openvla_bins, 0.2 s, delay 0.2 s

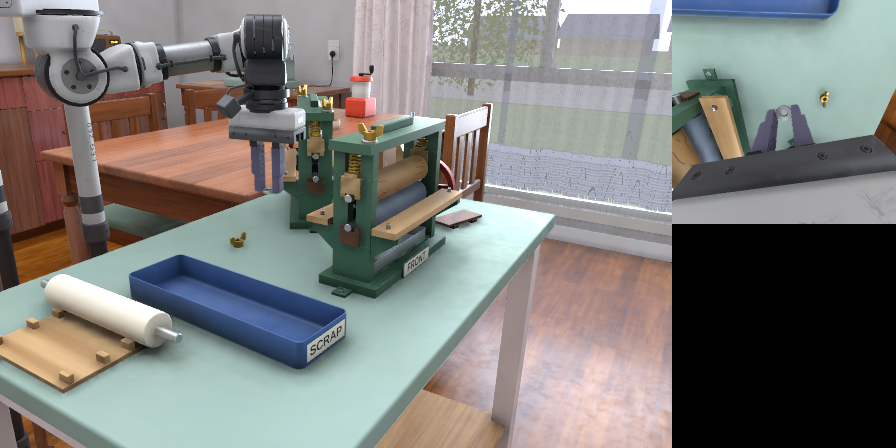R -108 -64 908, -1 94 33, -94 -13 32, 20. Base. Camera 1229, 1 -94 -33

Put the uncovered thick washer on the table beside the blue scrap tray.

106 157 126 128 139 132 1 128 128 128
